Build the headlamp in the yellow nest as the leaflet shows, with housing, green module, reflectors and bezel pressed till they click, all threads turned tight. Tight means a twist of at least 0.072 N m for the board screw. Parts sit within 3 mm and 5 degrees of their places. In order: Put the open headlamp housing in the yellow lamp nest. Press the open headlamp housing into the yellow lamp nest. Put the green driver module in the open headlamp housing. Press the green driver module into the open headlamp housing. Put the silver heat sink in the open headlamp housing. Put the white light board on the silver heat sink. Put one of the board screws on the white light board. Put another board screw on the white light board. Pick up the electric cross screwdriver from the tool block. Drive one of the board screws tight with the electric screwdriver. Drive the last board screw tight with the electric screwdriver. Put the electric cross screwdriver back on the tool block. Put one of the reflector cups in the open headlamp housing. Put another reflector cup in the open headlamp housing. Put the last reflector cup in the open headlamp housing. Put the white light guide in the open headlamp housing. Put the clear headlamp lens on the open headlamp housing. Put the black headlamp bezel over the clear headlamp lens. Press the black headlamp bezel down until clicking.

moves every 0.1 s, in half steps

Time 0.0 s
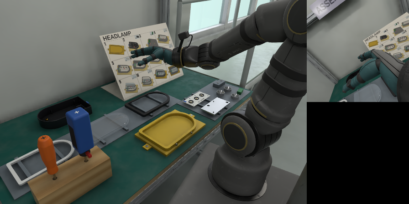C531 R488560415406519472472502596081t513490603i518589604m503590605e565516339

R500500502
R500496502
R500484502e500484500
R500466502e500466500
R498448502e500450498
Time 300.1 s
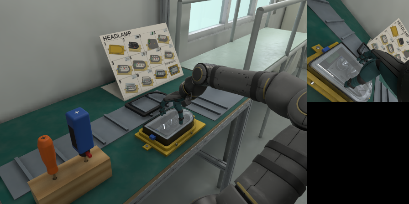C531 R516612410501600500427500568070t513497605i518580605m504580605e570553324

R500500500t500501500
hold
R500498500t500502500
Rt500502500
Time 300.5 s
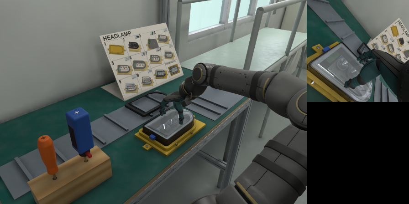C531 R516612410501600500427501568069t513498604i518580605m504580605e570553324

R498500502
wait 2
R496500501
R496502501500500502500
hold
R496502501
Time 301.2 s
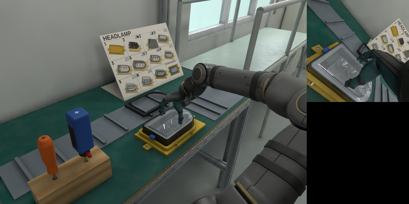C531 R516612410500600500427500568069t513499604i518580605m504580605e570553324

R494502501t500499500
R494502501500500502500
hold
hold
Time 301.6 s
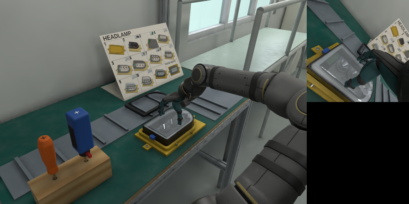C531 R515612410499600500427500568070t513498604i518580605m504580605e570553325

hold
R498484500
R498470500
R500470500
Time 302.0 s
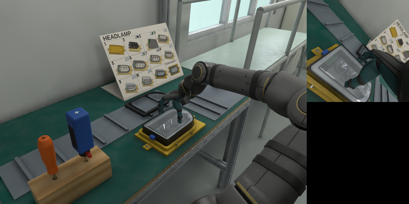C531 R515610410499600500427499568070t513498604i518580605m504580605e570553324

hold
R500492502
hold
hold
hold
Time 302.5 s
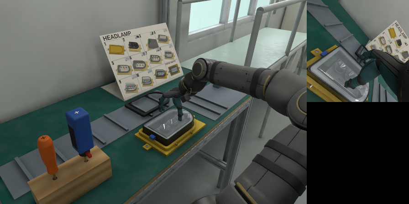C531 R515608410499600500427499568070t513498604i518580605m504580605e569552324

R495502517502500500500t500507500i500494500m500494500
R491504537504500503500t500512500i500488500m500489500
R484508564505500507500t500513500i500487500m500488500
R480510584506500509500t500512500i500488500m500488500
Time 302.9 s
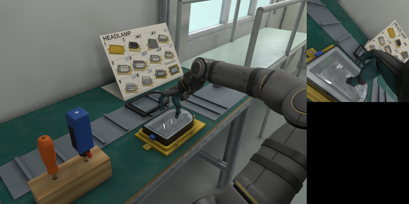C531 R514608414497600501427498568050t513508604i518570605m504571605e568554328

R475510597508500512500t500511500i500488500m500488500
R472510603508500512500t500510500i500490500m500489500
R472512601508500510500t500508500i500495500m500495500
R475512595508502510500t500503500i500497500m500497500
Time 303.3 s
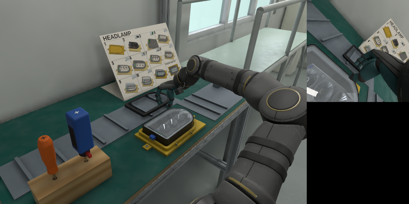C531 R510610430491600504427490568026t513520604i518558605m504558605e564562340

R479510579507502507500t500499500i500499500
R484506562505502507500t500506499i500494499m500496499
R487504544t500502500i500499500m500499500
R492504531504500503500t500506499i500497499m500498499
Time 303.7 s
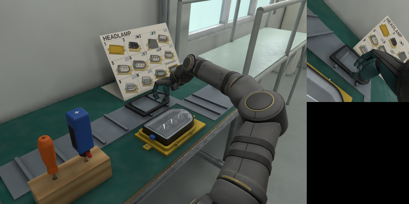C531 R507611442487599507428486568019t513523604i518554605m504555605e558568348

R494502519t500499500i500502500m500501500
hold
hold
Ri500501501
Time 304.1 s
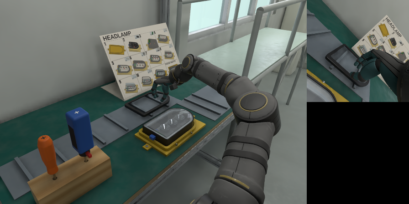C531 R506612444487599508428485568021t513523604i518556606m504556605e557569350

hold
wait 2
R498520502
R497540504
R495550505
